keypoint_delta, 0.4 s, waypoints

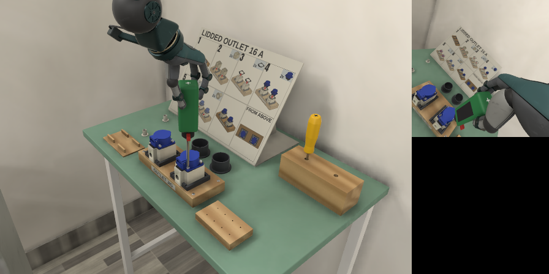R -37 338 683, 0 100 5, 69 -4 72, 37, tips 3 22 122, 26 72 126, 7 76 125. Base. Camera 608, 0 54 84, 100 -1 0

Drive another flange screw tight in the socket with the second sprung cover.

R501506499513499509491501487t512537487i495478494m500482494 B500500500
